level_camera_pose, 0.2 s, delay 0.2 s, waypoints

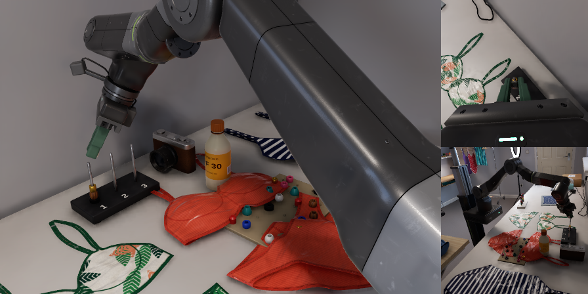R -265 377 754, -48 87 -11, -23 0 97, 16. Base. Camera 526, -1 45 90, 100 1 0
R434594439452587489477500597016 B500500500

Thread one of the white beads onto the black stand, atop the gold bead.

R430596437452587489477500597000 B501500499
